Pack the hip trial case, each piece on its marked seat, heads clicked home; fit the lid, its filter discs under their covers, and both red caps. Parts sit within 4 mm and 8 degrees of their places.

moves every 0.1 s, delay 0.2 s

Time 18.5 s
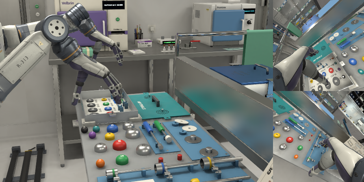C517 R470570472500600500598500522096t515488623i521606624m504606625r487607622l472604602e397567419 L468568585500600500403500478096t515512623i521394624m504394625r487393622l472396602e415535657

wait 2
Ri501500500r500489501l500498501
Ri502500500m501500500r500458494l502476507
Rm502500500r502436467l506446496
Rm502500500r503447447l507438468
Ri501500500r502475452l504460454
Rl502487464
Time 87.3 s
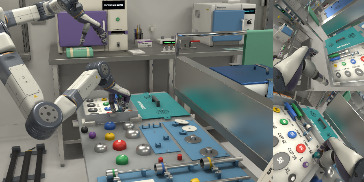C517 R480619582500600500579500561012t515529624i515566625m507545563r490543556l478542550e426594495 L448556641500600500412500453096t515512623i521394624m504394625r487393622l472396602e379522697

R501492500
R501485501t500503500i499497500m500499511r500499510l501497509
R501484501i499496500
R500488501
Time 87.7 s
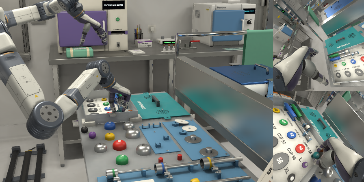C517 R480617582500600500579500561017t515526624i516570625m507545563r490542556l478542551e426594495 L448556641500600500412500453096t515512623i521394624m504394625r487393622l472396602e379522697

R500494500t500503499
Rt500510498i501492498m499500499r500500499l500501499
Rt500503499i501497499m499500500r500499500l500501500
R500499500t500506498i501493498m500500498r500500498l500501498
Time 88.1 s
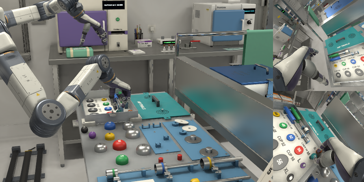C517 R480613582500600500579500561010t515530624i515566625m507544574r490541566l479539559e428593496 L448556641500600500412500453096t515512623i521394624m504394625r487393622l472396602e379522697

Rt500500501i500500501m500500501r500500501l500500501
Rt499500501
Rm500500502
Rt500502501i500498501
Rt500503501i500497501
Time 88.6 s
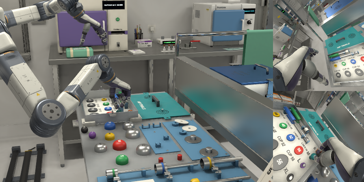C517 R480613582500600500579500561003t515535624i516561625m506544574r490540566l478539559e429593496 L448556641500600500412500453096t515512623i521394624m504394625r487393622l472396602e379522697

Rt500504500i500496500
Rt500505500i500494500
Rt500505500i500494500
Rt500505500i501494500
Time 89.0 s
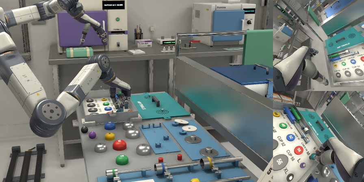C517 R480613582500600500579500561000t515538625i516558626m506544574r490540566l478539559e429593496 L448556641500600500412500453096t515512623i521394624m504394625r487393622l472396602e379522697

Rt501503499i501495499
Rt501510497i502489496m500500498r500500498l501500499
Rt502516494i503483493m500500497r500500497l501500497
Rt500509497i501491497m500500497
Rt500505499i500495499m500500497r500500497
